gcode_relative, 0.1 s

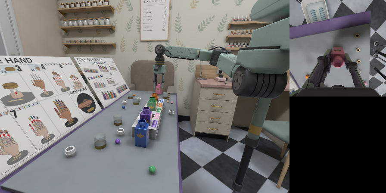R 600 -411 74, 0 0 -100, -98 18 0, 35. Base. Camera 497 505 263, 21 -94 -28, -97 -22 1

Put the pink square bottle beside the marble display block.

G91 G1 X-1.0 Y15.8 Z11.0 A0.1 B0.0 C0.5 S0.0
